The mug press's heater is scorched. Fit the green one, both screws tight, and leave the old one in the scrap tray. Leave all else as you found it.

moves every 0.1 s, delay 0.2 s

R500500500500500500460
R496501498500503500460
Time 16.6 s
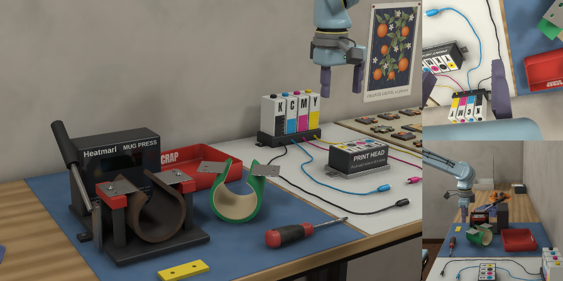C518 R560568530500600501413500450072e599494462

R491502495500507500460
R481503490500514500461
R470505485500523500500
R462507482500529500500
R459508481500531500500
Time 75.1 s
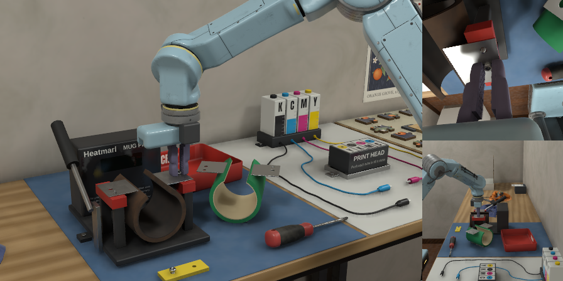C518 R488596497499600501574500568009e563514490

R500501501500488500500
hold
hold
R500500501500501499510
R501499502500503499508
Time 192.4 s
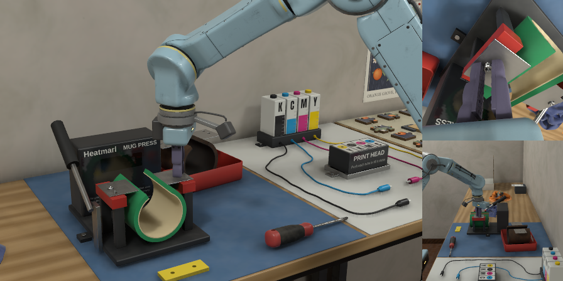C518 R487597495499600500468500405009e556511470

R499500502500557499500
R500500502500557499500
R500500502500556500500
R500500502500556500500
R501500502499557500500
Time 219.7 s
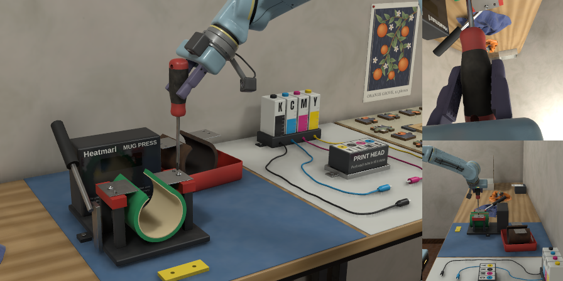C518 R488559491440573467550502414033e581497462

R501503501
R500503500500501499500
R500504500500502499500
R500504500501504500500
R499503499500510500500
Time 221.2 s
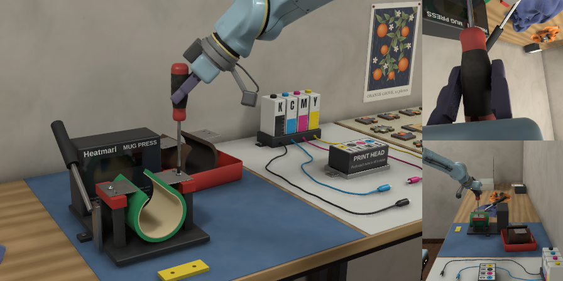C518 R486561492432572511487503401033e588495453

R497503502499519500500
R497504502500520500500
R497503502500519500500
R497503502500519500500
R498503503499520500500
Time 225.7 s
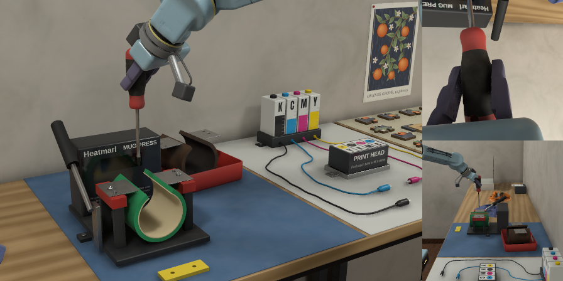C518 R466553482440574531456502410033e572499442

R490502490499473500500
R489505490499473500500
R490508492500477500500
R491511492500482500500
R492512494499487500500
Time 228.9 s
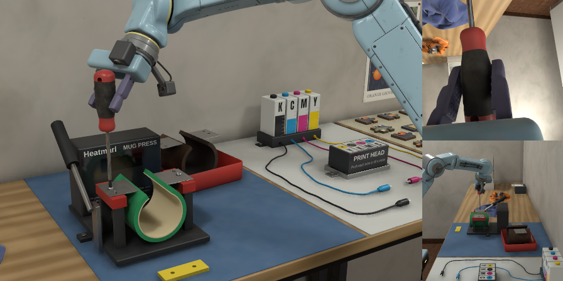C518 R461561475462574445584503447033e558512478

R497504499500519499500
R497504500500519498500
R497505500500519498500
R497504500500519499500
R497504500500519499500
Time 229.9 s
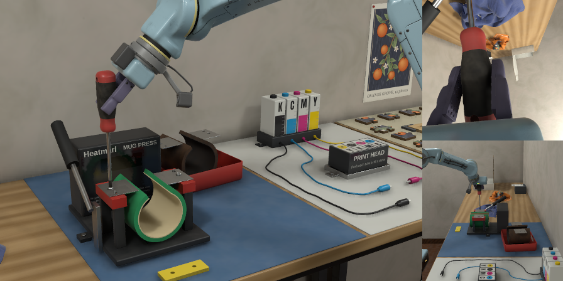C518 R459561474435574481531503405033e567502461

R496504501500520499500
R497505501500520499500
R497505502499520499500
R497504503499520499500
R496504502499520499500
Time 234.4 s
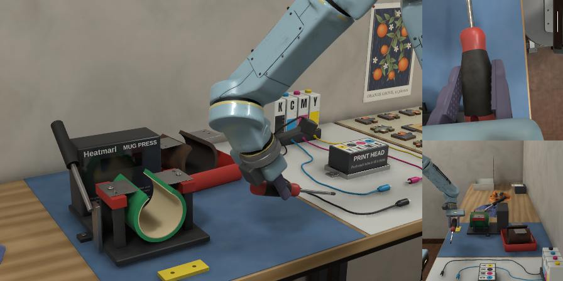C518 R537608482548581534556501417033e560505443

R508529503505500493500e467524491
R504518502503500497500e481515497
R502510500e491508499
R500505500
R500503500
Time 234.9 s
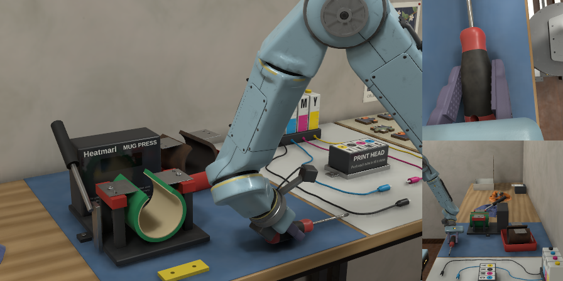C518 R542623484558570541557501418033e544516439

R500501500
hold
hold
R500500499500500500519
R501500498
R501499498
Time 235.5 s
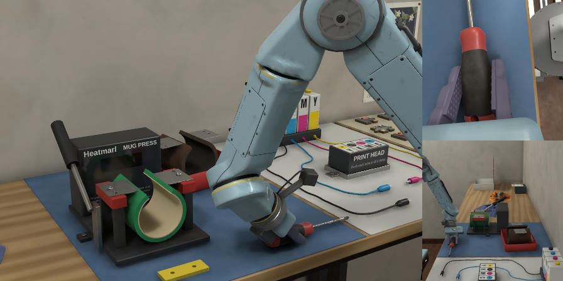C518 R542624484558570541557501418033e543517439

R501497499
R501492499
R501485499500500500508
R501474499499500501500
R500466499498500503514
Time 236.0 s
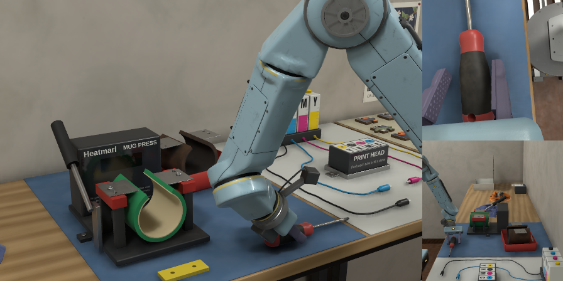C518 R542621483558570541557501418054e547514439

R500458499496500506500
R499454499494500508500
R499453499493500510500
R499457499493501510500
R499467499495501508500
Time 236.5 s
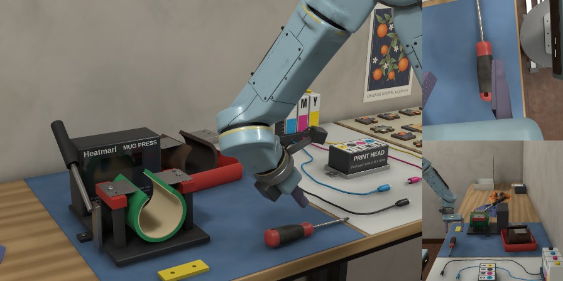C518 R542600482550579536557501418072e571499443

R499480500497500505500
R498491500
R500497500499500500500
hold
hold
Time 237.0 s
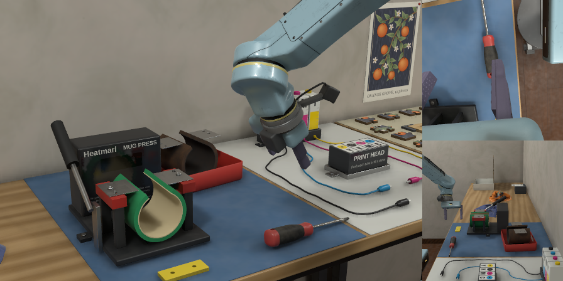C518 R542587482541586530557502418072e583495446

hold
hold
hold
hold
hold
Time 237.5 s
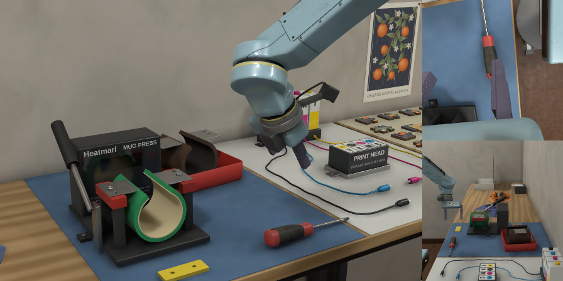C518 R542587482541586530557501418072e583495446

hold
hold
hold
hold
hold
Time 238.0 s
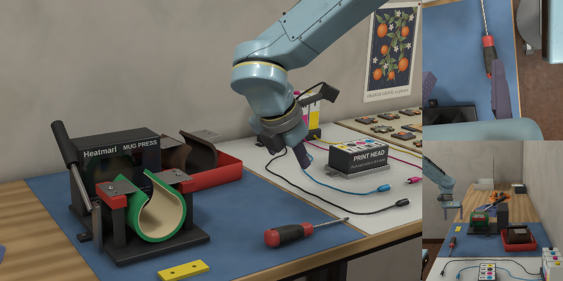C518 R542587482541586530557501418072e583495446

done
